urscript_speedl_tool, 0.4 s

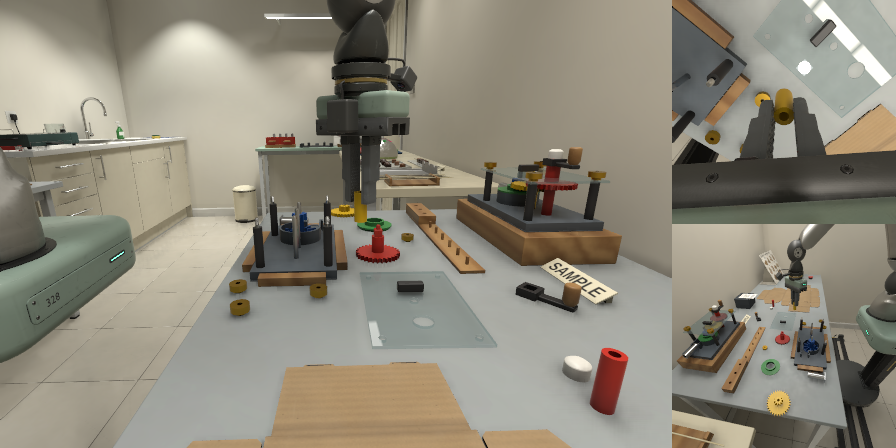R 31 87 447, 0 100 0, 75 -1 -67, 16. Base. Camera 1029, 0 28 96, 100 1 0

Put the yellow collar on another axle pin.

speedl(in_tool([0.053, -0.218, -0.042, 0.00, 0.00, 0.00]), a=5)
rq_move(254)
set_base([0.000, 0.000, 0.000])
